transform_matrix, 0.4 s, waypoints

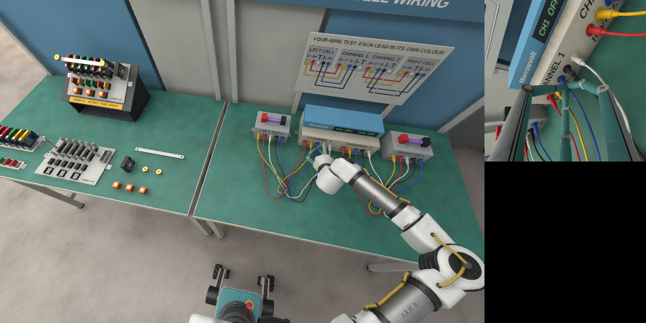R 818 -245 53, 84 0 -55, -55 0 -84, 0, tips 0 0 196, 7 6 199, -8 5 199. Base. Camera 228 5 890, 47 10 -88, 20 -98 -1
matrix: -0.003 -0.546 0.838 0.818 -1.000 0.001 -0.002 -0.245 0.000 -0.838 -0.546 0.053; gripper: 0.000; thumb: 0.000 0.000 0.196; index: 0.007 0.006 0.199; middle: -0.008 0.005 0.199
base: 0.000 0.000 0.000

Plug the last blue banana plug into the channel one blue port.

matrix: -0.004 -0.547 0.837 0.830 -1.000 0.001 -0.004 -0.246 0.002 -0.837 -0.547 0.053; thumb: 0.000 -0.002 0.197; index: -0.001 -0.001 0.196; middle: 0.000 -0.001 0.196
